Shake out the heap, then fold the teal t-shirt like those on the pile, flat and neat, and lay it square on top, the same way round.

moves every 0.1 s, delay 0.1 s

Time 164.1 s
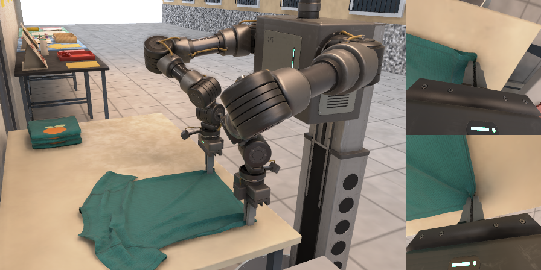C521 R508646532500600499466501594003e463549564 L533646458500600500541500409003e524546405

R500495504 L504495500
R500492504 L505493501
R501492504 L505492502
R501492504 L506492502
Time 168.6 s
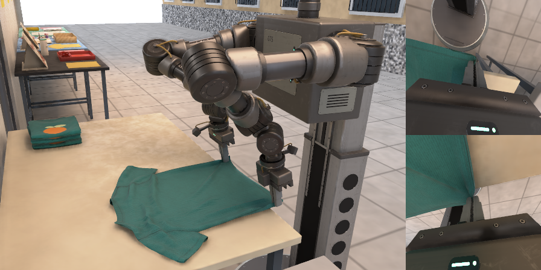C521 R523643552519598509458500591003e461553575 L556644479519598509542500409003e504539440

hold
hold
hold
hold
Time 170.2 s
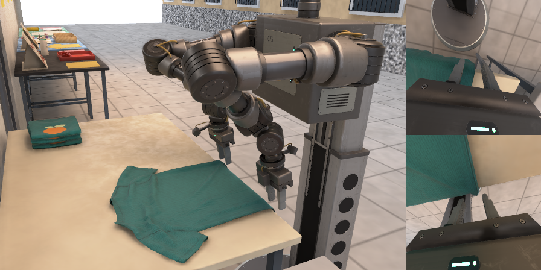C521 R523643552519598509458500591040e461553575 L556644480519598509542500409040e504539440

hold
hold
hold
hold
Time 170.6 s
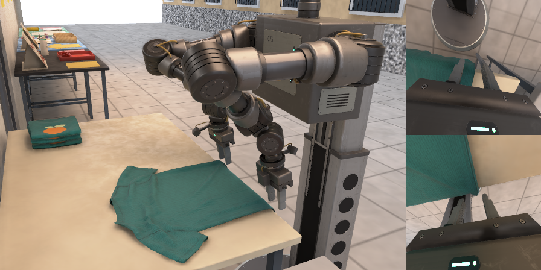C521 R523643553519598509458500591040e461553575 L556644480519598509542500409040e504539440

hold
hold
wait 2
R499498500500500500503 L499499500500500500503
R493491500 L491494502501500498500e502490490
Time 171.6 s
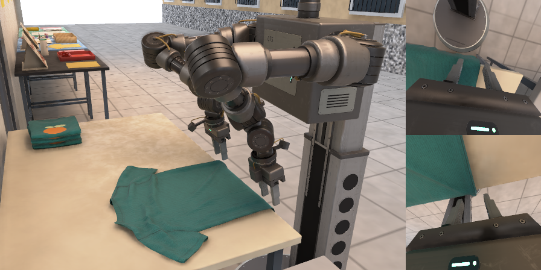C521 R517637552519598509458500591046e459544581 L549639481524597511542500409046e507533431

R460491498499500503500 L483492522e499509501
R454493498499500504500 L484494527e495511510
R454494498498500503500 L484496527
R455494497498500504500 L484496526
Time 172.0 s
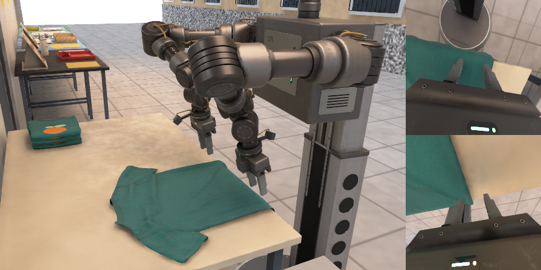C521 R501633551515599507458500591046e458536592 L541635490525596512542500409046e505535434

R455494497498500504500e501485517 L485495526
R455494497499500504500 L484495527
R455494497499500504500 L484495526
R455494497498500504500 L484495526
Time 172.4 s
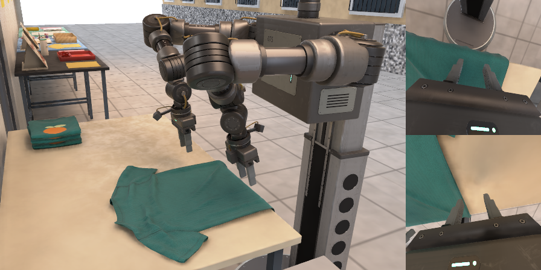C521 R482630550511599505458500591046e458531598 L535634501525596512542500409046e502533444

R455495496498500504500 L484495527
R461499494499500503500 L485498533
R468503491499500503500 L486501538e494499535
R472506490 L487503540
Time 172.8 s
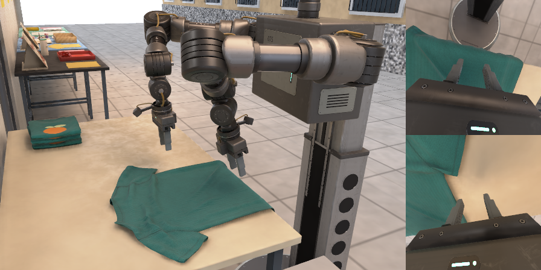C521 R465629548506600503458500591046e458530599 L528632513525596512542500409046e500532456

R471506490499500502500 L487502541
R471506490499500502500 L487502541
R471506489499500503500e499500488 L486502542
R472506489 L487503540
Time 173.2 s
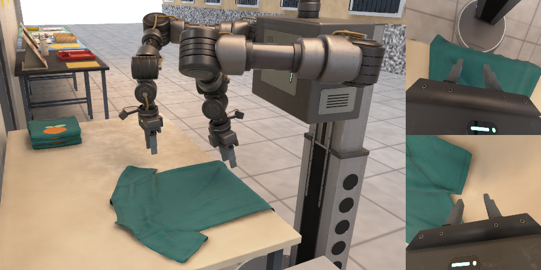C521 R454632544504600501458500591046e458532594 L523633530525596511542500409046e499534471

R471505489499500503500 L487502540e502510533
R472506490 L487502541e503517532
R473506490499500502500 L487502539e504535526
R482503493 L492501525e504533512
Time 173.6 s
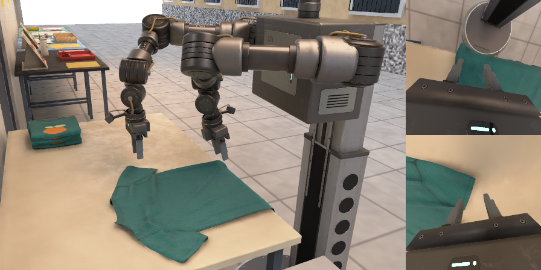C521 R442634539501600500458500591046e458534588 L517634546525596512542500409046e500541484

Le502518502
L500500500500500500500
R501500500
hold
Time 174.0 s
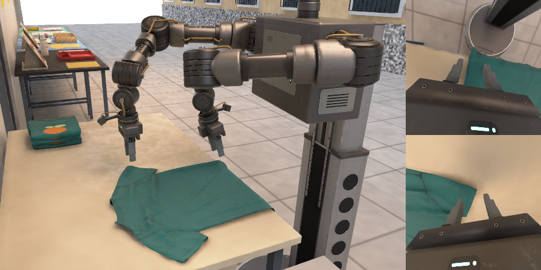C521 R439635538500600500458500591046e458534587 L516635550525596512542500409046e501546485

R500503501 L499503500
R500508500 L498508500e501510500
R500512500 L498512499e501514501
R501513500 L499513499e502516499
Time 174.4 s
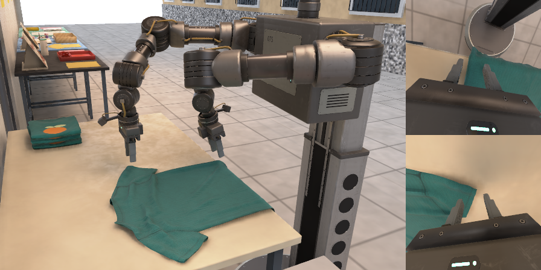C521 R439637538500600500458500591046e458536587 L515637550525596512542500409046e501549485

R501514500 L498513500e502514501
R500513500 L498513501e502512502
R500513500 L498513500e502512502
R500513500 L498513500e503514500
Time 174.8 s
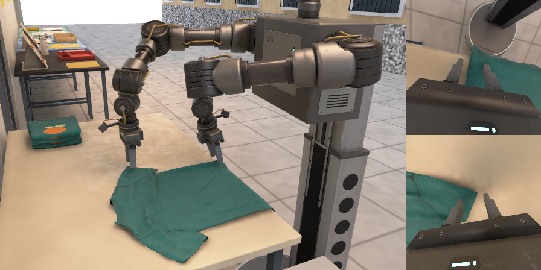C521 R439642538500600500458500591046e458540586 L515642550525596512542500409046e502555486

R500511499 L498510500e503513499
L500505500e501505501
Le500501500
hold
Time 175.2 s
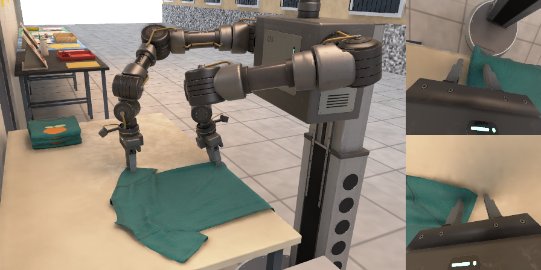C521 R439646538500600500458500591046e458542585 L514645550525596512542500409046e502557486

R500501500500500500474 L500501500500500500474
hold
hold
hold
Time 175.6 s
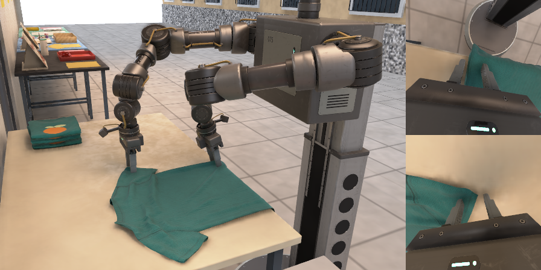C521 R439646538500600500458500591037e458542585 L514645550525596511542500409023e502557486

R500501501
hold
R500501501500500500490 L500501500500500500490
R500501501500500500490 L500501500500500500490
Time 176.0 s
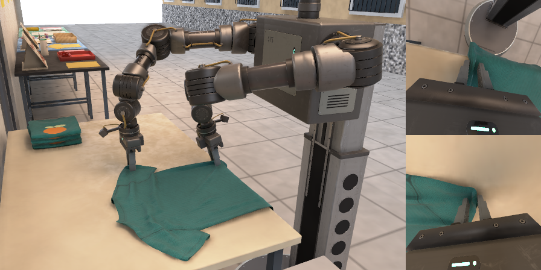C521 R439646538500600500458501591014e458542586 L514645550525596511542500409020e502557486

R500501501500500500495 L500501500500500500490
R500501501500500500495 L500501500501500500495
R500501500501500500495 L500501500501500500495
hold
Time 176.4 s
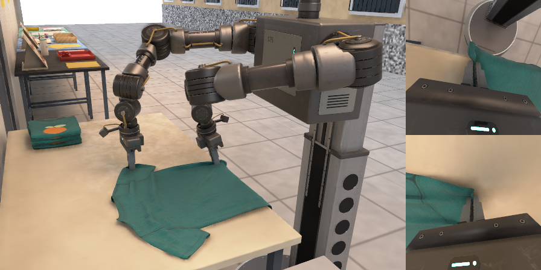C521 R439646538500600499458501591004e458542586 L514645550525596512542500409003e502558485

hold
hold
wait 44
R501490498 L500496500
R502478496 L500492499
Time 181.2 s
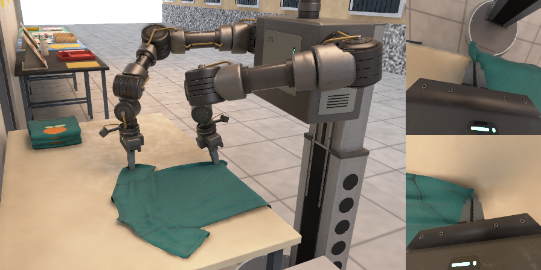C521 R439645538500600500458500591003e458541585 L514645550525596512542500409003e502557485

R502471494 L501489498
R504470493 L502488498
R506472489 L502488497
R508474485 L502490495
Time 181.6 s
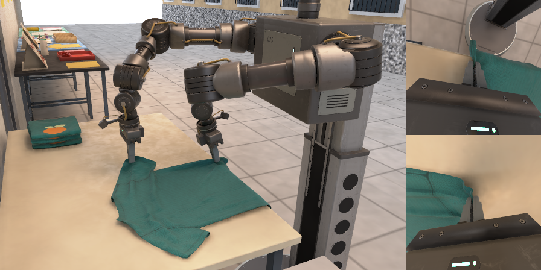C521 R440634536500600500458500591003e458533585 L514641550525596512542500409003e502555484

R508476483 L503491494
R509477482500500500500 L503491494
R510478479 L504491494
R513482477 L504492493
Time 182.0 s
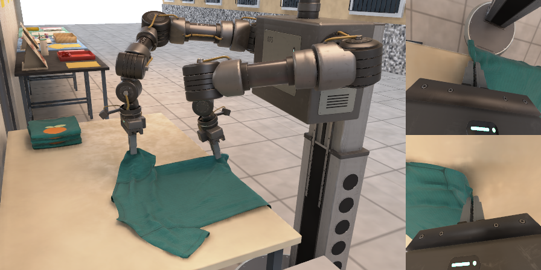C521 R444625529500600500458500591003e459528581 L515637547525596512542500409003e501553481

R514483475 L504493492
R513485475 L504494492
R514488473e506491477 L505495492e499494493
R515492471e506493474 L505497491e497491494
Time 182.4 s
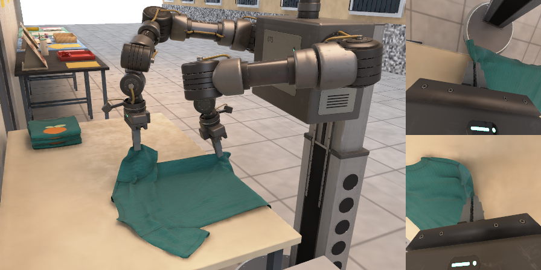C521 R449618519500600500458500591003e461524573 L517634544525596512542500409003e500551477

R515493470 L505497490e498490492
R515494470 L505497490e498492493
R515497470 L505498491e499495492
R516502470 L505501490
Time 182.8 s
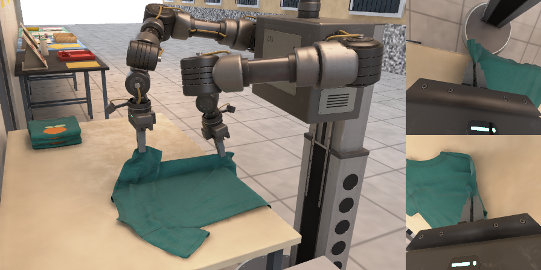C521 R455615507500600500458500591003e464523561 L519633541525596512542500409003e500548474

R516504470 L505501491
R515505471 L505501491
R514508472 L504502492
R514512474 L504504492
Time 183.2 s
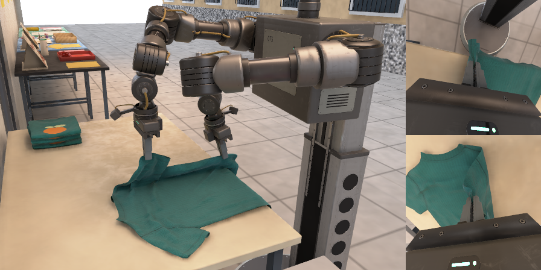C521 R462617495500600500458500591003e469526550 L521633537525596512542500409003e500548470

R513515475 L504505492
R512515475 L504505492
R511517478 L504506493
R510519481 L503507494
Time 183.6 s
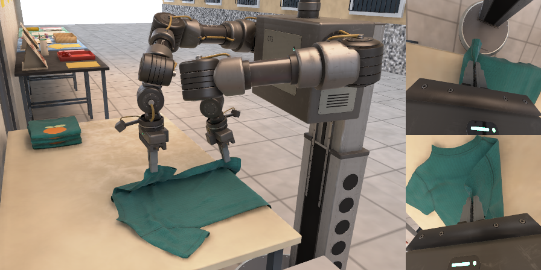C521 R467623485500600500458500591003e474531540 L523635534525596512542500409003e500550468

R509521483 L503507495
R509522484 L503507495
R507524488 L502508496
R504525491 L501509497
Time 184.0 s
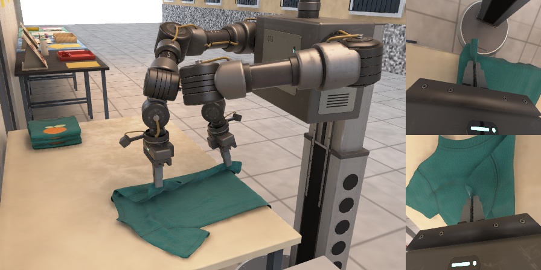C521 R471631478500600500458500591003e479538533 L524638532525596512542500409003e500553466

R503526494 L501509498
R503523495 L501508498
R502515497 L501505499
R501506498
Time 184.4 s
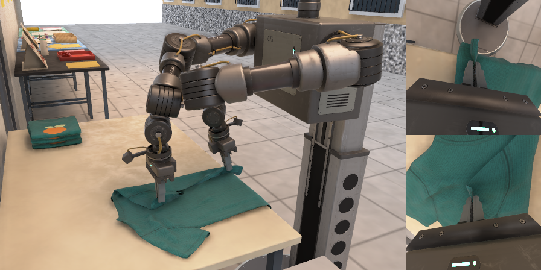C521 R472641475500600500458500591003e482545530 L524642531525596512542500409003e501555465

L500500500
hold
hold
hold
R501499498500500500512 L501499498500500500511
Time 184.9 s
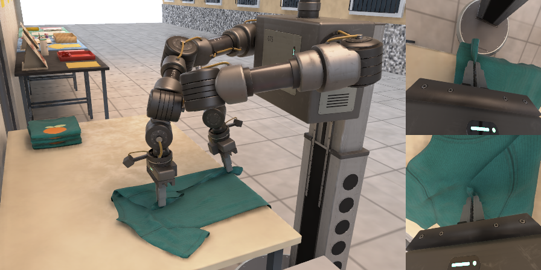C521 R472642475500600500458500591003e482546529 L524642531525596512542500409003e501555465

R502499496500500500527 L502499496500500500526
R503499494 L503499494
R503499494 L503499495
L502499497e498489501
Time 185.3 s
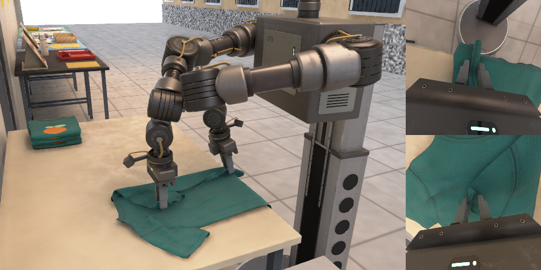C521 R473642473500600500458500591030e484546528 L525642529525596512542500409029e501555464

Le497482505
R500498501500500500503 L500498500499500500503e497479506
R500491500 L500492499e498482502
R501483499500500500503 L500485497500500500503e498481498
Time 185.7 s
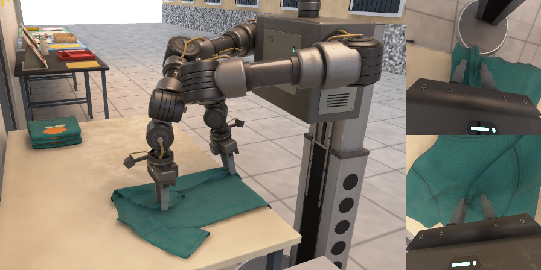C521 R473641473500600500458500591033e484545527 L525641528525596511542500409032e500548466

R501477498 L501481496e498477497
R501478499 L501482496e498473500
R500485500 L500488498e498480501
L500495500
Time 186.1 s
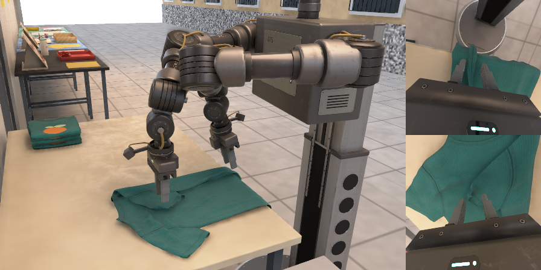C521 R473633472500600500458500591036e483539528 L526634527525596512542500409035e499538465

hold
hold
hold
R496497515 L501498492500500500503
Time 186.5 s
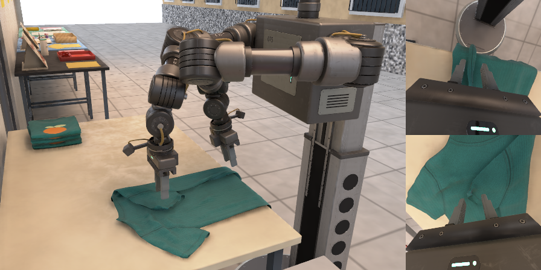C521 R473632472500600500458500591036e483539528 L525633527525596512542500409035e499538465

R491495531500500500504 L502496483500500500504
R486494540 L503495479
R487494540500500500506e474488538 L503495479
R487494540500500500500 L503495479
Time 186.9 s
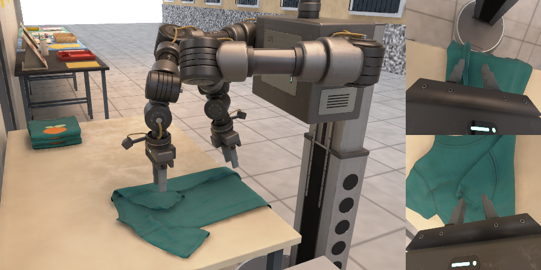C521 R469631484500600500458500591042e472536542 L526632521525596512542500409039e500536458

R488493539 L504495479500500500504
R488494539 L504495478
R487494539500500499504 L503495479
R487494540 L503495479
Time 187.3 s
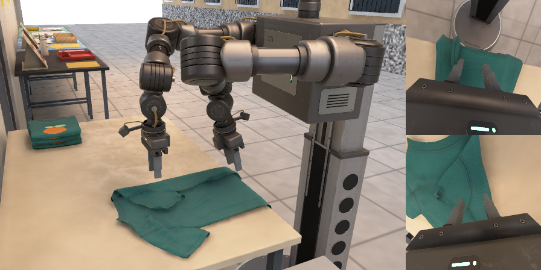C521 R464628500500600500458500591046e465532557 L528630512525596512542500409043e501534449

R490494539 L503495477
R499496532501500499500 L499496470499500501500
R509498526502500498500 L495498462499500503503e511490467
R515499522502500497500 L492498456499500503500e514487462
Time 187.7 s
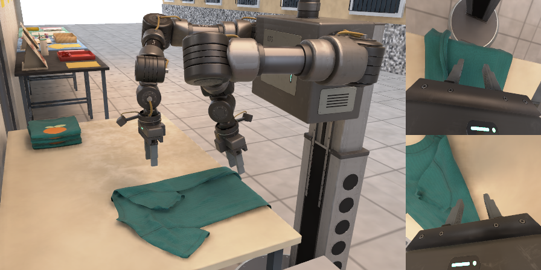C521 R462626515501600500458501591046e461530570 L528628501524596511542500409043e504531438

R516500522502500497500 L492498455499500503500
R516500522501500497500 L492498455498500503500
R516501523501500496500 L492499456498500503500
R516500523501500496500 L492498456498500503500
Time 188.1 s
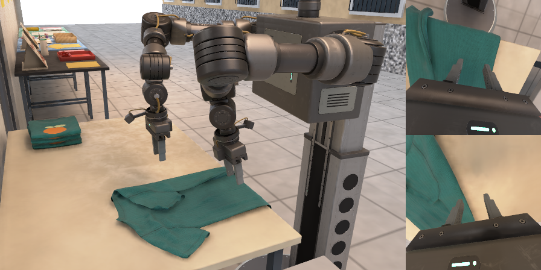C521 R468626524505600502458500591046e459530578 L525627483520598510542501409046e512528422

R516500523502500497500e499497514 L492498456498500503500
R516500522502500497500 L492498456498500503500
R515499522502500497500 L493498456498500503500
R515499523502500497500 L492498456498500503500e527492470
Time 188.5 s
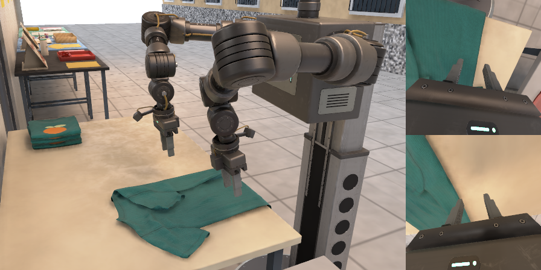C521 R474626533509599504458500591046e459530585 L522627465516598508542500409046e522525408

R517500521501500497500 L491498458498500503500e526491474
R523501514501500496500 L484500462498500504500e522495479
R531502505502500495500 L476502467498500504500e514497487
R535503499503500495500 L472503469498500504500e510502491
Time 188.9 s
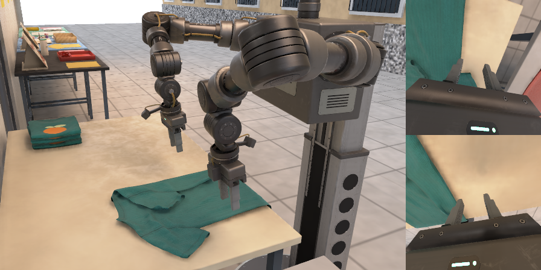C521 R482626540514599506458501591046e458531588 L517626449511599505542500409046e531523399

R536503498503500495500 L471503470498500505500e511509489
R535503499502500495500 L472503470498500505500e511511489
R536502499502500495500 L472503471498500505500e508506492
R536503499502500495500 L472503471497500505500
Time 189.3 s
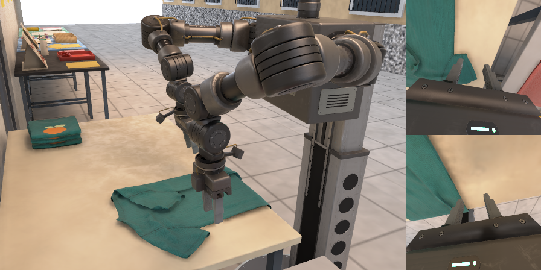C521 R497627540520597509458500591046e459534582 L505628436505600503542500409046e536526395

R534503500502500495500 L473503472497500505500
R521502500 L483502482
L493501493
L499500500
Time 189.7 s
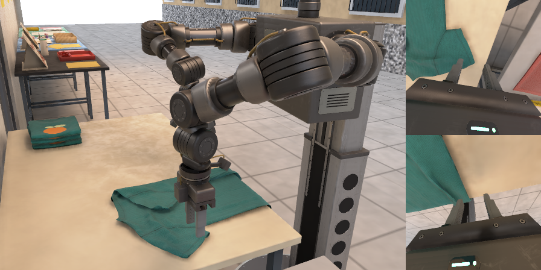C521 R507628539525596511458500591046e459537578 L497629427500600500542500409046e536526394

hold
hold
hold
B500500501
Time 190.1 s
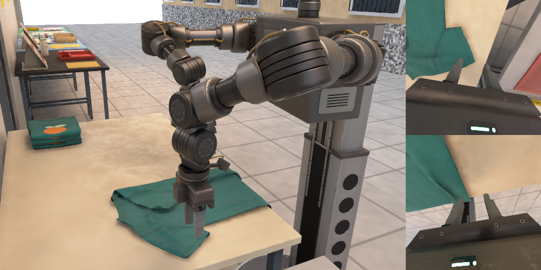C521 R507628540525596511458500591046e459537578 L496629427500600500542500409046e536526394

B500500511
B500500528
R501500499 L501500499 B500500544
L502500497 B500500547
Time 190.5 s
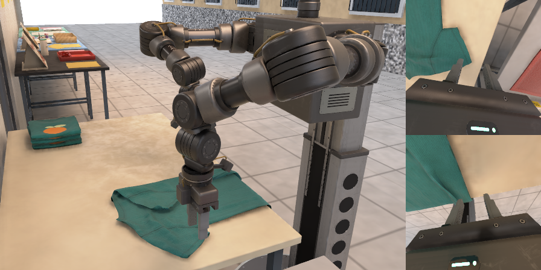C521 R507628536525596512453501589046e456537569 L502628423500600500547500411046e546526391

B500500538
B500500519
hold
L497499504
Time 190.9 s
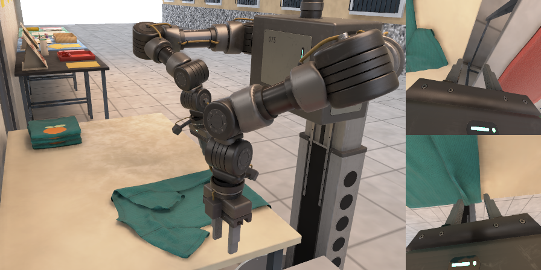C521 R508628527523596515445500584046e455537558 L514629414500600500555500416046e558526388

R499500502
hold
hold
hold
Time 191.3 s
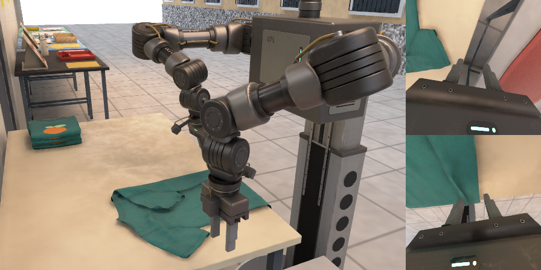C521 R508628528523596515446500584046e455537559 L513629415500600500554500416046e557526388

hold
R510502488500501500500 L494501504500501500500
R521504474500502500500 L489503507500502500500
R527504465500503500500 L486505508500503500500
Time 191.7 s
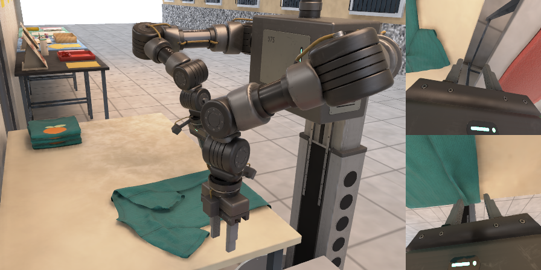C521 R510629525524596514446500584046e457539553 L511629416500600500553500416046e554527389

R527504465500503500500 L486505507500503500500
R527504466500503500500 L485504508500503500500
R526505467500503500500 L485504509500503500500
R526504467500503500500 L486504509500503500500
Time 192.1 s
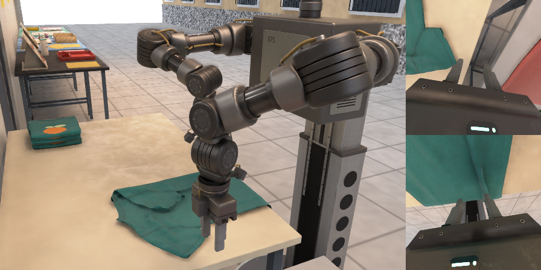C521 R521631511524596514450500587046e464542538 L505631419500600500550500413046e549528393

R527505466500503500500 L486504509500503500500
R526504466499503500500e524505467 L486504508500503500500
R526504466499503500500e524503470 L485504509500503501500
R526504467499503500500 L485504509500503501500
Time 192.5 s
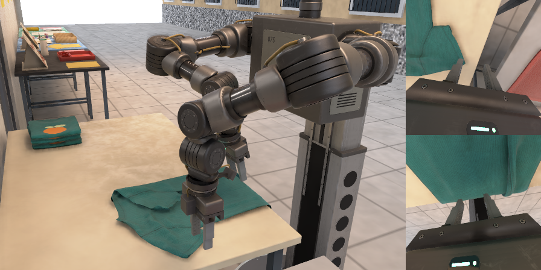C521 R532632497525596513454500589046e474545525 L500633422500600500546500411046e543530397

R526505467500503500500 L486504508500503500500
R526504466500503500500 L486504508500503500500
R525504469500503500500 L487504508
R516502480 L492502505499502500500
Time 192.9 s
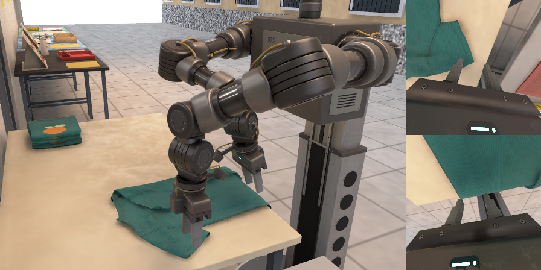C521 R543634484525596512457499590046e485547514 L494635426500600500543500409046e538532401

hold
L500500501500500500500
R500500501499500500500
hold
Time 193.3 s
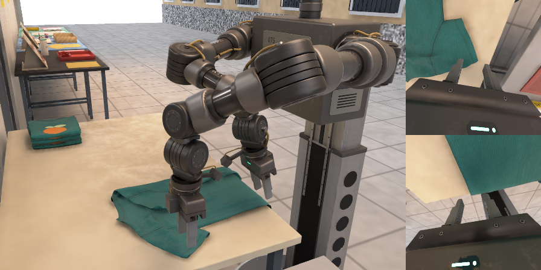C521 R546635480525596512458500591046e487547512 L492635427500600500542500409046e537532402

hold
R499505500 L500505499
R499510500 L500511499
R499513500 L500514498
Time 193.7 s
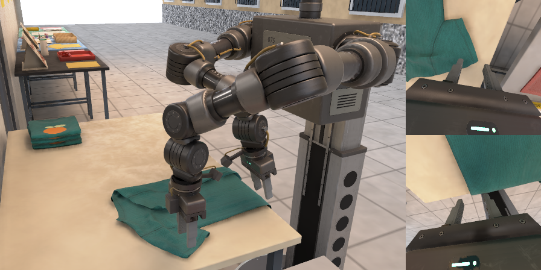C521 R546636480525596511458500591046e487549512 L492636426500600500542500409046e537534402

R500513500 L500514498
R500513500 L500513498
R501513500 L501513499
R500513500 L500513498e497507502
